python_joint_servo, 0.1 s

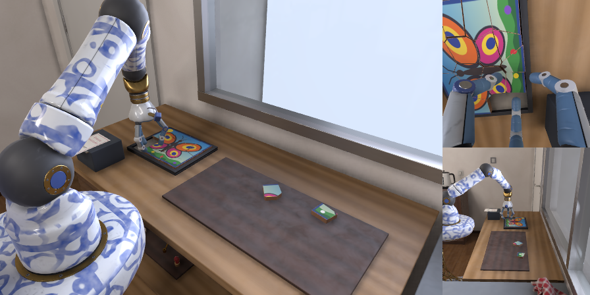R joints -15 51 35 88 -38 57 -82, 472 296 46, 0 -11 -99, -82 57 -6, 54, tips 0 -35 147, 30 17 146, -30 17 147. Torso joints 514. Base. Camera -54 -512 576, 64 58 -51, 67 -74 -2
arm.servo_j([-0.262, 0.887, 0.605, 1.543, -0.655, 0.999, -1.424])
arm.gripper.move(0.054)
arm.move_thumb(0.000, -0.035, 0.147)
arm.move_index(0.030, 0.017, 0.146)
arm.move_middle(-0.030, 0.017, 0.147)
torso.move(0.514)
base.move(0.000, 0.000, 0.000)

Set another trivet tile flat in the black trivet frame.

arm.servo_j([-0.137, 0.810, 0.644, 1.656, -0.611, 0.892, -1.447])
arm.gripper.move(0.061)
arm.move_thumb(0.000, -0.038, 0.146)
arm.move_index(0.033, 0.019, 0.146)
arm.move_middle(-0.034, 0.019, 0.146)
